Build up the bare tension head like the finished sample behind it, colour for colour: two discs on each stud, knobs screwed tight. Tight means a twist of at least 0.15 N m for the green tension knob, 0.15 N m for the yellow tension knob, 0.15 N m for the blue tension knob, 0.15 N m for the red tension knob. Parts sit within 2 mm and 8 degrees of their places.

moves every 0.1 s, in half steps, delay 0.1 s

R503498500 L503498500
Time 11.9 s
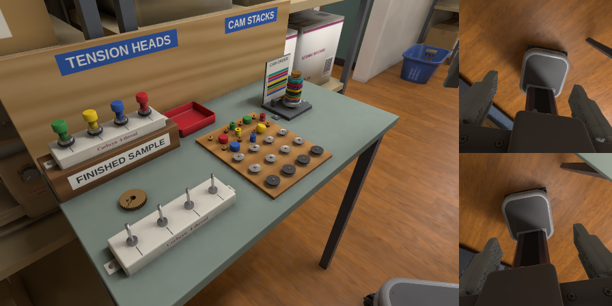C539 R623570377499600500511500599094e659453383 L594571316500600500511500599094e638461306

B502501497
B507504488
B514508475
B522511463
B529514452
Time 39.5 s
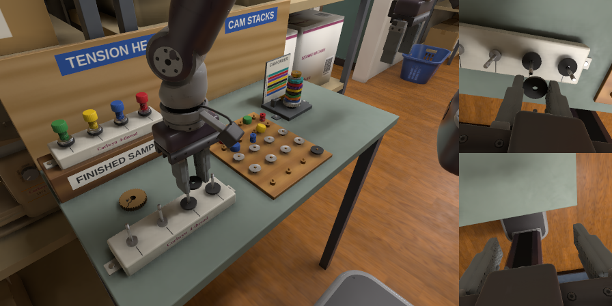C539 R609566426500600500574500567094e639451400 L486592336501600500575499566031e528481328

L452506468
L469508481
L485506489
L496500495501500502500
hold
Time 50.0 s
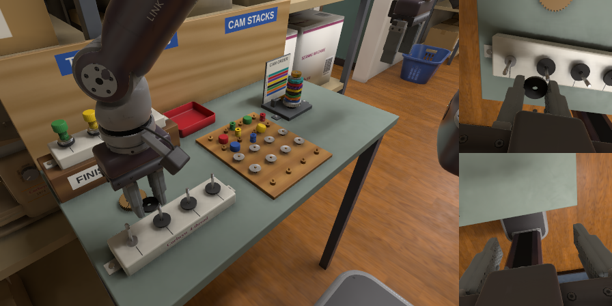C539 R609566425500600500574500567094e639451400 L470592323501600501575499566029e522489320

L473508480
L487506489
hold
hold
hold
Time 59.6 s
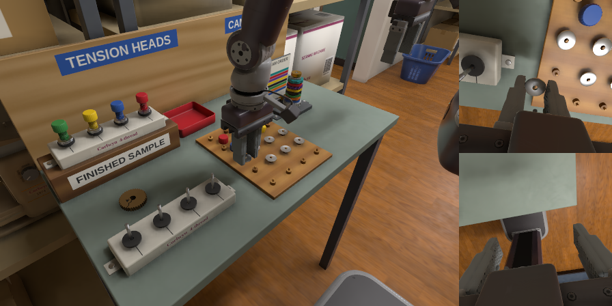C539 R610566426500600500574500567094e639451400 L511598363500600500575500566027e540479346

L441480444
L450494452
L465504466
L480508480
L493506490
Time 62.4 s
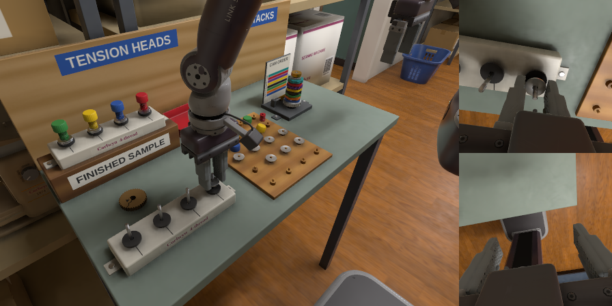C539 R609566426500600500574500567094e639451400 L496602349500600500575500566027e530485337

L504508499
L502508499
L502508499
L502508499
L503506500
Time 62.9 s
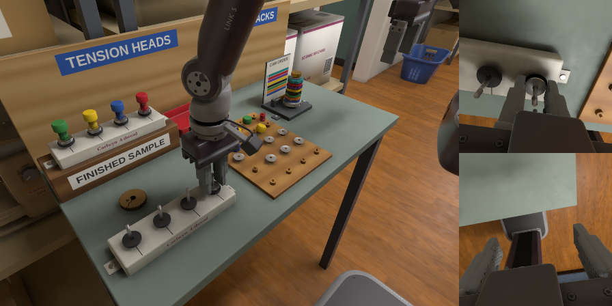C539 R609566426500600500574500567094e639451400 L496605349500600500575500566027e529487337

L503502500
hold
hold
L503500500500500500511
hold
hold
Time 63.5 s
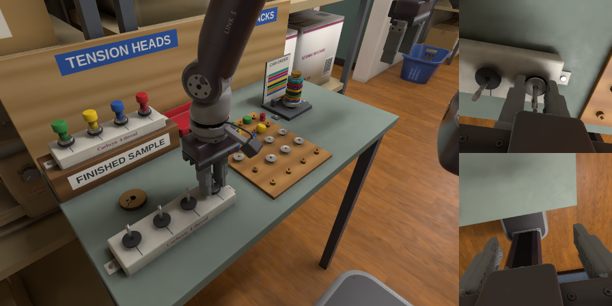C539 R609566426500600500574500567094e639451400 L496606349500600500575500566035e529488338

L502498499
L503486498
L502464499
L508444504
L518432514500500500503
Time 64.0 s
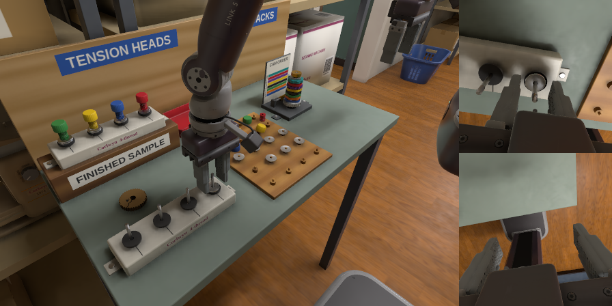C539 R609566426500600500574500567094e639451400 L496601349499600500575501566038e530486337

L538444532
L561474552
L577502568
L582516571
Re502500499 L582522571e526504560
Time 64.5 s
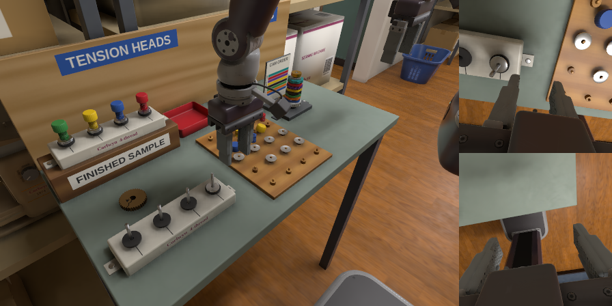C539 R609566426500600500574500567094e639451400 L509594361499600499575501566041e539477343

L584526570
L576528563
L563528553
L546528539
L527528523
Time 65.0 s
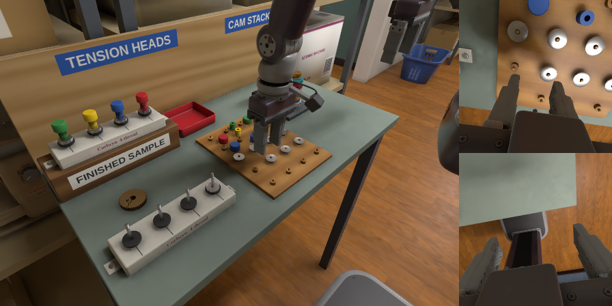C539 R610566426500600500574500567094e639451400 L527601377499600499575501566041e547479357

L514522509
L507510502
hold
hold
L502512499
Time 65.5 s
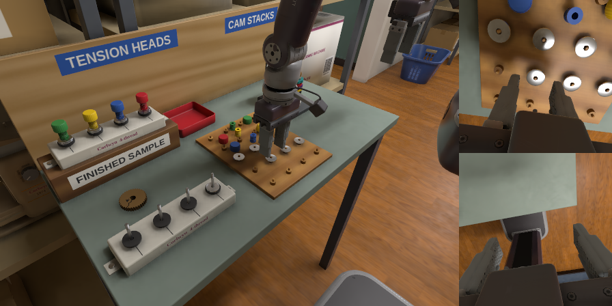C539 R610566426500600500574500567094e639451400 L530605379500600500575500566041e548483361

L503526500
L503530500
L501522502
L502514499
L502506499
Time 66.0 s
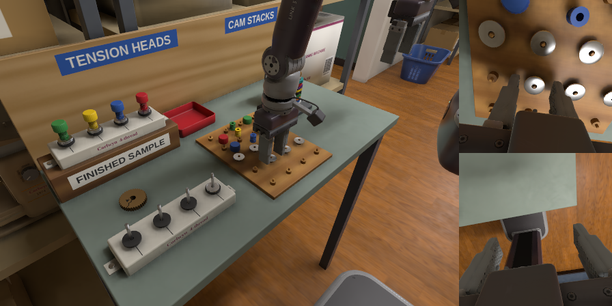C539 R609566426500600500574500567094e639451400 L530611380500600500575500566041e546487363

hold
L502500499
L502500499500500500484
hold
hold
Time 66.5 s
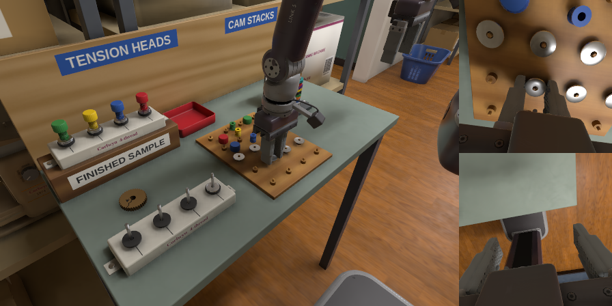C539 R610566426500600500574500567094e639451400 L530612379500600500575500566027e546488363

hold
L502494499500500500493
L500482497
L496470495
L481458481
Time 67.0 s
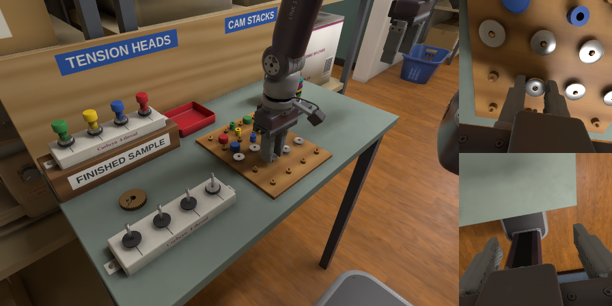C539 R609566426500600500574500567094e639451400 L530609379500600500575500566027e546487363

L464452464
L445452449
L433456435
L424460429
L421462429
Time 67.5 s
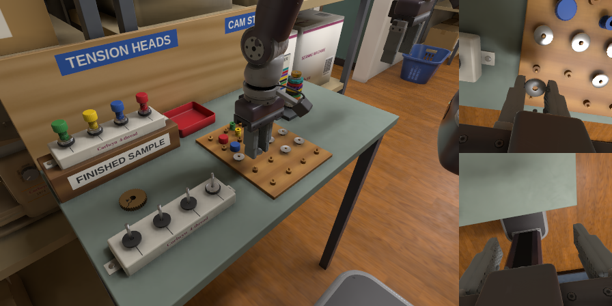C539 R610566426500600500574500567094e639451400 L517598368500600500575500566027e543479352

L421470426
L421478426
L420488425
L420494425
L429500433
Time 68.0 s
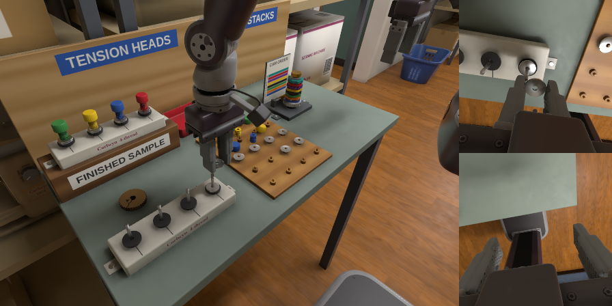C539 R609566426500600500574500567094e639451400 L496592349501600500575499566027e534477337

L444502447
L464506464
L479510478
L493508490
hold
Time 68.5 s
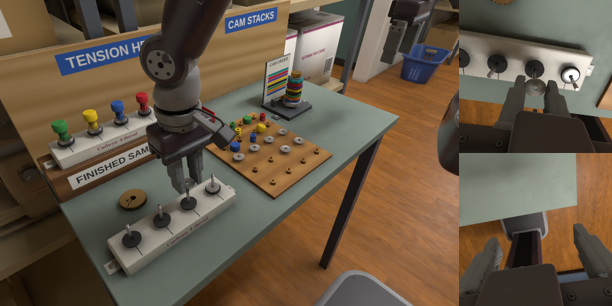C539 R609566425500600500574500567094e639451400 L485594339500600500575500566027e528482330

hold
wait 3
L503500500
L504502499
L504504499
L503506500
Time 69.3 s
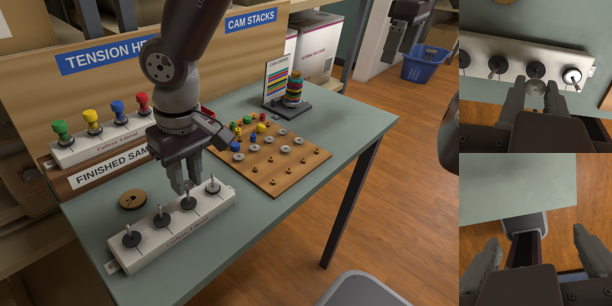C539 R609566426500600500574500567094e639451400 L485595339500600499575500566027e527483330

L503508500
L502508499
L502508499
L503508500
L503508500
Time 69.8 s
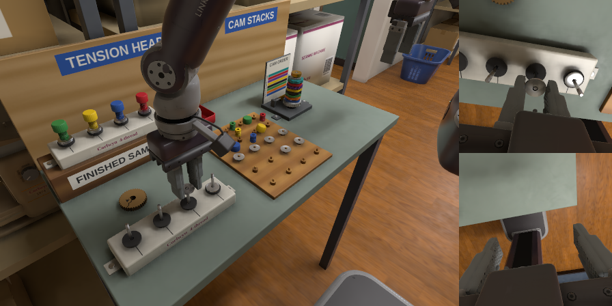C539 R609566426500600500574500567094e639451400 L485597338500600499575500566027e526485330

L503508500
L502508499
L502508499
L502508499
L503508500
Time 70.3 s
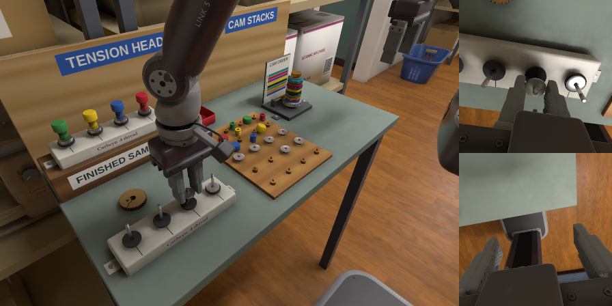C539 R609566426500600500574500567094e639451400 L485600338500600499575500566027e525487330

L503510500
L504510499
L504508499
L503506500
L502508499
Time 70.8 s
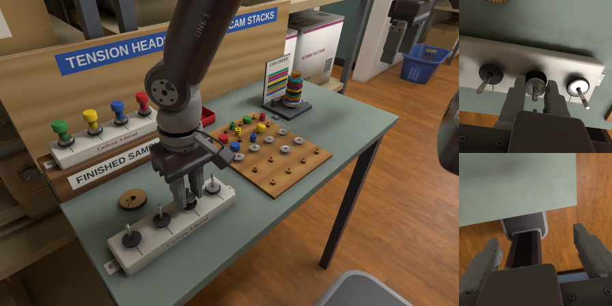C539 R609566426500600500574500567094e639451400 L485603338500600499575500566027e525489330

L502508499
L503508500
L503508500
hold
hold
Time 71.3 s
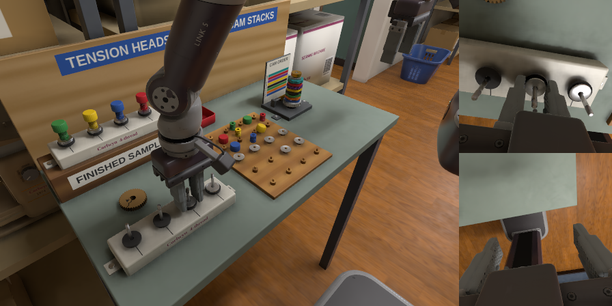C539 R609566426500600500574500567094e639451400 L485606339500600499575500566027e524491330

hold
L502500499500500500511
hold
hold
hold
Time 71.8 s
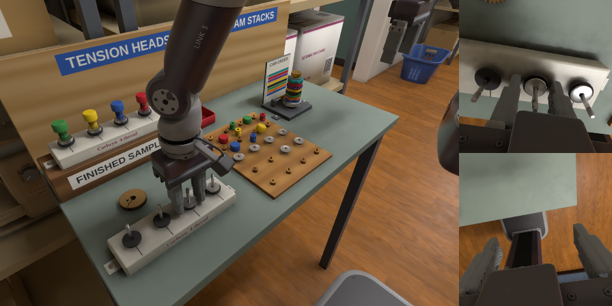C539 R609566426500600500574500567094e639451400 L485606338500600500575500566038e523491330

L503484500
L503462500
L510442507500500500503
L524434519
L546444539
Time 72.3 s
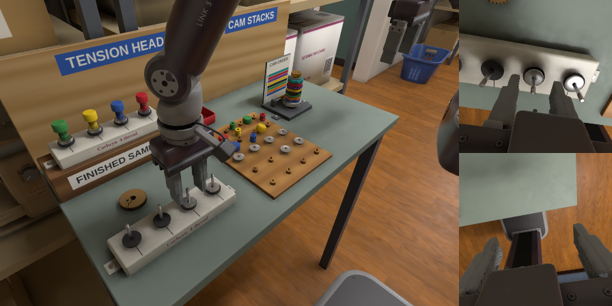C539 R609566425500600500574500567094e639451400 L486598339500600500575500566041e526486330

L568468559
L583490573
L589500578
L589506578
L589512578
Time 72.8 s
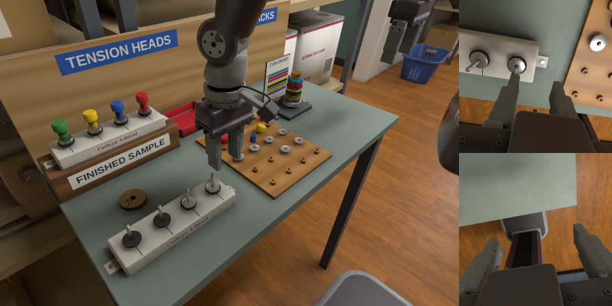C539 R609566426500600500574500567094e639451400 L504593356499600499575501566041e536476340

L591518577
L589520578
L588522577
L588522577
L582522571
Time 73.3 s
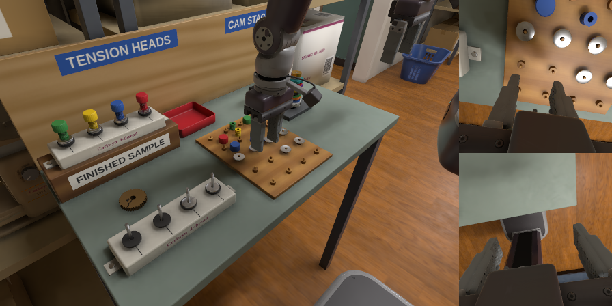C539 R610566426500600500574500567094e639451400 L526598376500600499575501566041e547477355

L571524560
L551526542
L531528525
L514520512
L505510504
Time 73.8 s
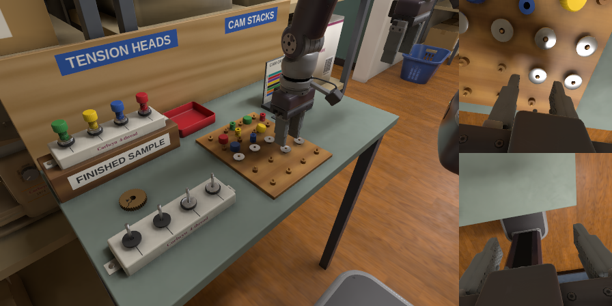C539 R610566426500600500574500567094e639451400 L540604388500600499575501566041e555482366

hold
hold
hold
L502512499
L502524499
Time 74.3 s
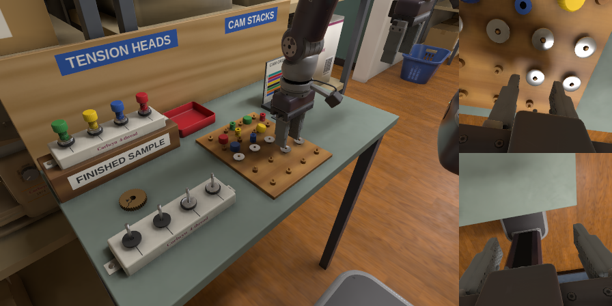C539 R610566426500600500574500567094e639451400 L540605389500600500575500566041e555483367

L502526499
L502520499
L503512498
L502506499
hold
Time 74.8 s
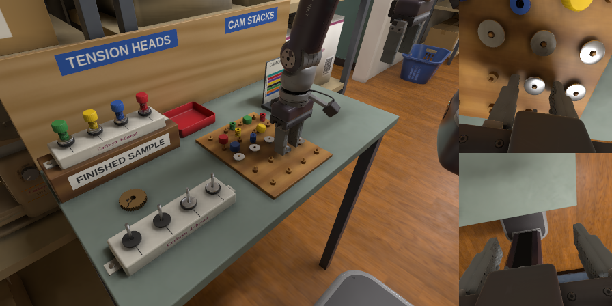C539 R610566426500600500574500567094e639451400 L540611389500600500575500566041e554488369

L500500497
L500500497500500500484
hold
hold
hold
